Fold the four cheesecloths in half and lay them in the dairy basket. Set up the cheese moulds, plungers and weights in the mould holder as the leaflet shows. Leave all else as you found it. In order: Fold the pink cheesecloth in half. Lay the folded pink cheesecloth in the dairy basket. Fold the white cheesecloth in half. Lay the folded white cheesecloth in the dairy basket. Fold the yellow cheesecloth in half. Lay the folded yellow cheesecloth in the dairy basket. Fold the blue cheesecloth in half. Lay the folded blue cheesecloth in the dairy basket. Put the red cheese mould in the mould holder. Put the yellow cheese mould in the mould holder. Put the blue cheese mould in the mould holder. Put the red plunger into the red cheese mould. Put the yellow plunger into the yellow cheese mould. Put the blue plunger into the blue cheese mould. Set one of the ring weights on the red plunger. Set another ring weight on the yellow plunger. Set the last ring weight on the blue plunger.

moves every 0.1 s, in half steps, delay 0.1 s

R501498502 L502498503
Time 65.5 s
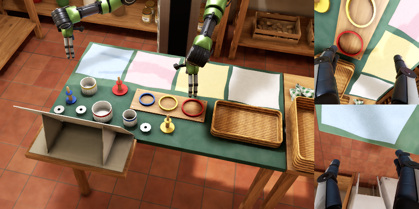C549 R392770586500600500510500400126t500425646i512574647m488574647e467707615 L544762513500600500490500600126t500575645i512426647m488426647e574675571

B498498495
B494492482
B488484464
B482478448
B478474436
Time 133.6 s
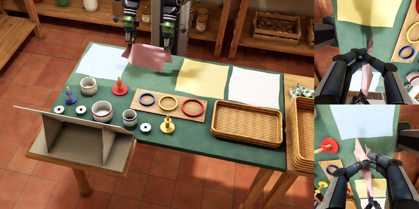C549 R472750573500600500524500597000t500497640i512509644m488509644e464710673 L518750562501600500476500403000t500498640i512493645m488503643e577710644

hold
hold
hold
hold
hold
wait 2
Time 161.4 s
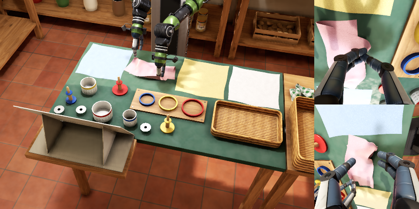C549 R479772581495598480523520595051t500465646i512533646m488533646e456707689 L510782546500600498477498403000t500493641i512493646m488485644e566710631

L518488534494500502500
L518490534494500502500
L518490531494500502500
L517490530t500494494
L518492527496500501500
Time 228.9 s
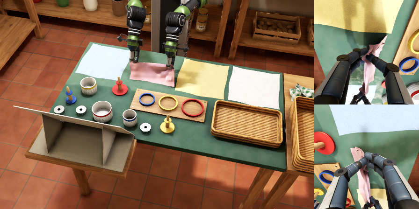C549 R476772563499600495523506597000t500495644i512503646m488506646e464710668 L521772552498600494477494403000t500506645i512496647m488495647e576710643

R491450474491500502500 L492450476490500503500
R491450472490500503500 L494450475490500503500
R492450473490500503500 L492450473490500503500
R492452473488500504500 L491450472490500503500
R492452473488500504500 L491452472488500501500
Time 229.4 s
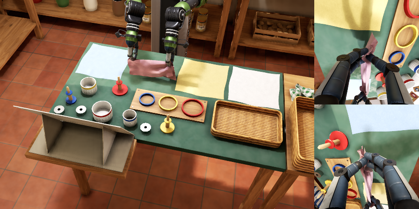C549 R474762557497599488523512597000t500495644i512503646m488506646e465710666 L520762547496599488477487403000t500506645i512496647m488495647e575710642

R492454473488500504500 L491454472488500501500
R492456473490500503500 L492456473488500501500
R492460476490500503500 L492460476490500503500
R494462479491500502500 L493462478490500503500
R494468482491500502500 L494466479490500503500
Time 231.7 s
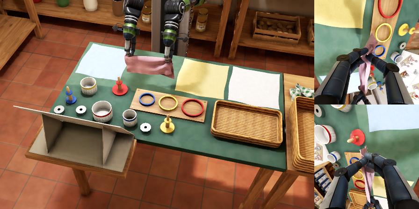C549 R472749548494597476523525594000t500495644i512503646m488506646e467710663 L518748537494597476478475406000t500506645i512496647m488495647e574711638

B500535500
B500542500
B500548500
B500554500
B500559500
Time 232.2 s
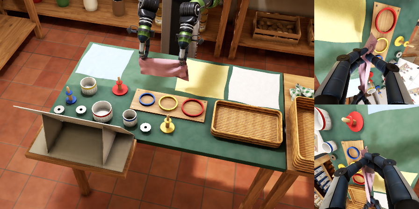C549 R491748544494597476522525594000t500495644i512503646m488506646e485710658 L537748533494597476478475406000t500506644i512496647m488495647e592711634

B500563500
B500567500
B500570500
B500571500
B500571500
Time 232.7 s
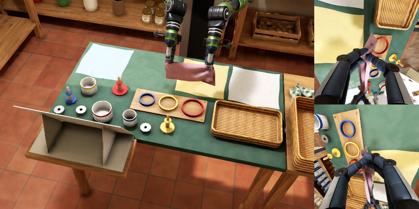C549 R519748537494597476523525594000t500495644i512503646m488506646e517710651 L565748526494597476478475406000t500506644i512496647m488495647e624711626

B500571501
B499570501
B499568500
B500565500
L500498503 B500560500
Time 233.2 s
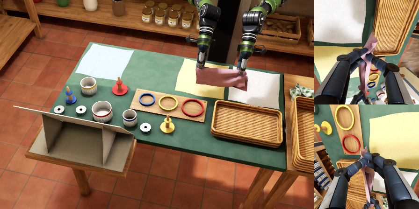C549 R559749528494597476522525594000t500495644i512503646m488506646e552710643 L604749517494597476478475406000t500506644i512496647m488495647e659711618

B500555500
B500550500
B500544500
B500537500
B500530500
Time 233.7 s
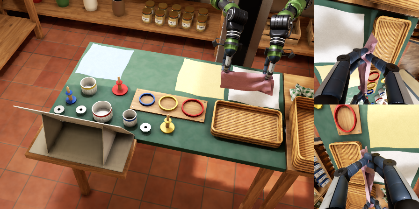C549 R586748521494597476522525594000t500495644i512503646m488506646e579710636 L632749510493597476478475406000t500506644i512496647m488495647e686711612

B500522500
B500514500
hold
hold
hold
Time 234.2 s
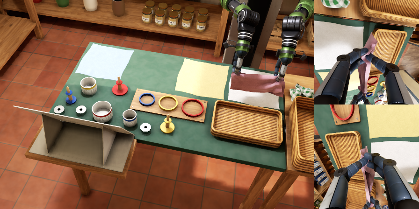C549 R596748519494597476522525594000t500495644i512503646m488506646e589710634 L642748508493597476478475406000t500506644i512496647m488495647e696711610

B500500500
hold
hold
R499498486 L499498486
R490498470 L490498470
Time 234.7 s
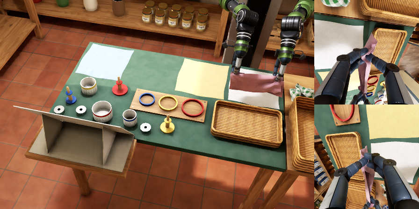C549 R595749519494597476522525594000t500495644i512503646m488506646e589710634 L641748508494597476478475406000t500506644i512496647m488495647e696711610

R482498456 L482498456
R479500448 L480500450
R479500446 L479500446
R480500447 L479500446
R479498446 L479500446
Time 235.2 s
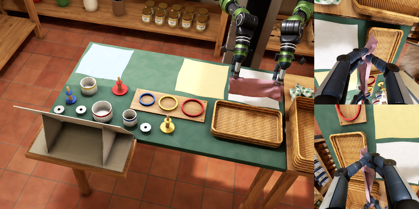C549 R593749511494597476522524594000t500495644i512503646m488506646e590710626 L638749500494597476478475406000t500506644i512496647m488495647e692710603

R481500444 L481500444
R479500443 L481500444
R479500443 L479500443
R478502444 L479502443
R479502446 L479502443
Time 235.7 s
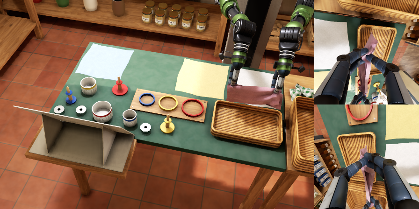C549 R589749500494597476522525594000t500495644i512503646m488506646e590708616 L634749489494597476478475406000t500506644i512496647m488495647e686708593

R480502447 L480502447
R483502448 L481502449499500498500
R483504450 L483502450
R483506450 L484504452
R483506455 L485506454500500500500
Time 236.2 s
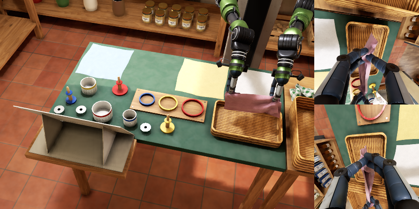C549 R585750489494597476522524594000t500495644i512503646m488506646e590706605 L630750478494597476478475406000t500506644i512496647m488495647e681705583

R485506456499500498500 L486506458
R488506461 L487506460
R489508466 L489508466
R492508469 L492510469
R491514472 L493514470
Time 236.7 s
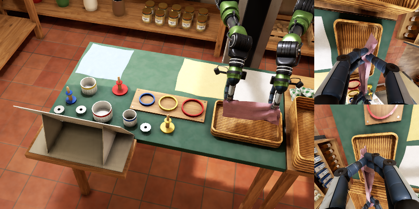C549 R582752480495597476522524594000t500495644i512503646m488506646e589702597 L627752469495597476478475406000t500506644i512496647m488495647e677702575

R492522473 L495522474
R494534475 L494532475
R496542478 L494542479
R496548481 L496548481
R496550485 L496552485
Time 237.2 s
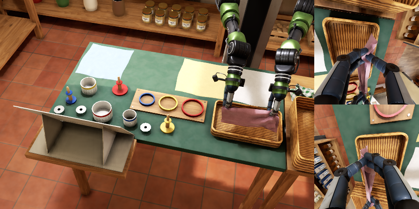C549 R580757474495597476523524594000t500495644i512503646m488506646e588699591 L626757464495597476478475406000t500506644i512496647m488495647e674698570

R497550490 L498550491
R499548496 L499546496
R501542502 L501542502
R502538506 L501538504
R503536508 L503536508
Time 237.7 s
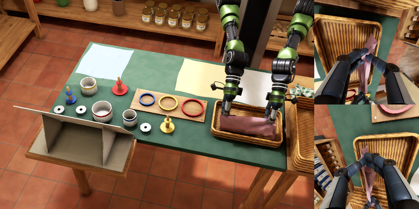C549 R580767472495597476523525594000t500495644i512502646m488506646e588697587 L625767461494597476478475406000t500506644i512496647m488495647e672696566

R503534510 L503534510
R503532510 L504534512
R504532515 L504532515
R505530516 L505530516
R506528521503500500500 L506528521502500499500
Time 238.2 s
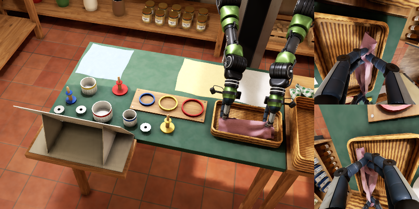C549 R580774473495597476523525594000t500495644i512503646m488506646e588697586 L626774462494597476478475406000t500506644i512496647m488495647e672695565

R506528525 L506526525504500499500
R506526528504500499500 L506526528
R507524530504500499500 L507524530504500499500
R507522530506500498500 L507522530504500499500
R506518528 L506518528506500498500
